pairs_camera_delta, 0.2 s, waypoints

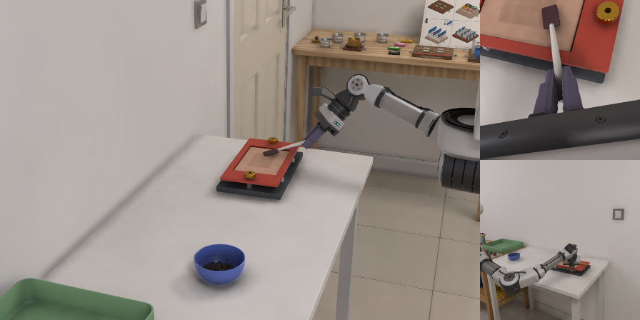R 195 -50 1963, -67 71 21, -15 -41 90, 8. Base. Camera 825, 0 -91 -41

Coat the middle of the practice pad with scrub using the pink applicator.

position x=-5 y=+8 z=-15 rotation rx=+0.4 ry=+0.8 rz=-1.1 grip=-8 | base forward=+0 left=+0 turn_left=+0.0
